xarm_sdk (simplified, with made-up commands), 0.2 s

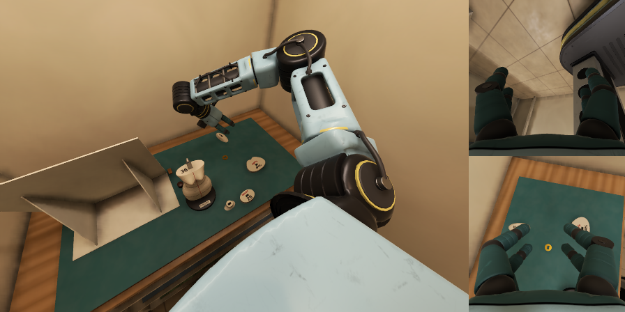R 488 -389 1067, -2 -63 -78, -100 3 0, 49, tips 19 -33 131, 19 33 131, -19 32 131, -19 -33 131. L -78 289 505, -42 -12 -90, 62 -76 -19, 112, tips 19 66 131, 19 -66 131, -19 -66 131, -19 66 131. Base. Head -46 50. Camera 106 -55 1477, 44 -46 -77, -72 -70 0
right.set_servo_cartesian([488.3, -388.6, 1067.4, 180.0, -38.9, -91.9])
right.set_gripper_position(376)
right.move_thumb(18.5, -32.8, 130.6)
right.move_index(18.6, 32.8, 130.9)
right.move_middle(-18.6, 32.2, 130.8)
right.move_ring(-18.6, -32.9, 130.9)
left.set_servo_cartesian([-78.5, 288.9, 505.0, -168.2, 23.3, 44.2])
left.set_gripper_position(850)
left.move_thumb(18.6, 66.1, 131.1)
left.move_index(18.6, -66.1, 131.0)
left.move_middle(-18.6, -66.1, 131.0)
left.move_ring(-18.6, 66.1, 131.0)
base.move(0.0, 0.0, 0.0)
head.move(-45.7, 50.4)

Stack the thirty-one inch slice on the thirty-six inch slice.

right.set_servo_cartesian([504.1, -408.1, 1052.0, 180.6, -41.1, -79.3])
right.set_gripper_position(379)
right.move_thumb(18.5, -33.0, 130.6)
right.move_index(18.6, 33.5, 131.0)
right.move_middle(-18.6, 32.0, 131.0)
right.move_ring(-18.6, -33.2, 130.9)
left.set_servo_cartesian([-78.4, 289.1, 504.8, -168.2, 23.3, 44.2])
base.move(-0.1, -0.1, 0.0)
